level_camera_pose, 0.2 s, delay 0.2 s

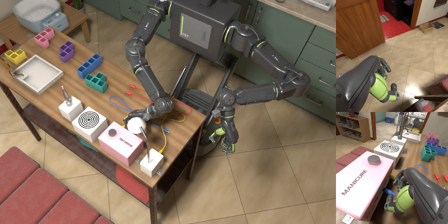R -130 1222 716, -24 89 -39, -85 1 53, 17, tips 17 25 107, 17 69 108, 6 44 72, -10 41 62, -22 40 57. L 239 1126 586, -43 87 -24, -72 -17 67, 21, tips 17 -22 106, 17 -72 107, 7 -43 75, -10 -40 66, -22 -39 59. Base. Camera 1277, 2 83 56, 100 -3 0
R467805429476589461415501553017t500500500i500500500m500500500r500500500l500500500 L560782396457587476428483567021t500500500i500500500m500500500r500500500l500500500 B500500500

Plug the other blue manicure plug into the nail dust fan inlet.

R473795435494589454401500513017t499500500m500500502r500500504l501500502 L560781397457587476428483567021t500501501i500499500l501500500
